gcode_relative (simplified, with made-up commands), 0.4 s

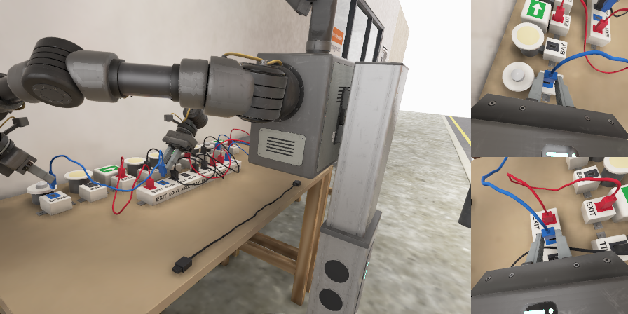R 455 162 98, 0 68 -73, 100 1 0, 23. L 599 459 98, 0 -69 -73, -100 0 0, 23. Base. Camera -216 756 400, 53 -80 -28, -82 -57 7

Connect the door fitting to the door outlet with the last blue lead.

T1 G91 G1 X-0.3 Y0.1 Z-20.2 A0.4 B-0.2 C0.0 S0.3
T2 G91 G1 X-0.6 Y-0.5 Z-20.0 A-0.4 B0.1 C0.0 S0.3
